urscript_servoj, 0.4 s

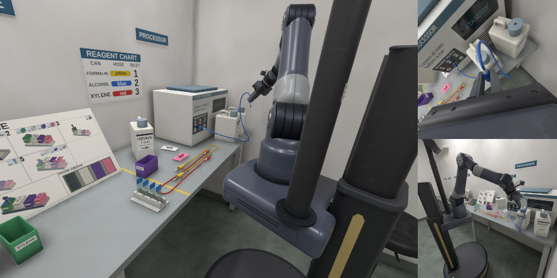R joints 58 38 74 44 57 -71, 471 -407 288, 64 8 -77, -8 -98 -17, 15. Torso joints 514. Base. Camera -163 557 447, 66 -66 -35, -69 -72 5
servoj([1.0052, 0.6660, 1.2892, 0.7627, 0.9968, -1.2306])
rq_move(220)
set_torso([0.514])
set_base([0.000, 0.000, 0.0000])

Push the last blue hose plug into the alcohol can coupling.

servoj([1.0129, 0.9071, 0.9353, 0.9008, 1.0322, -1.3446])
rq_move(255)
set_base([0.000, 0.000, 0.0001])
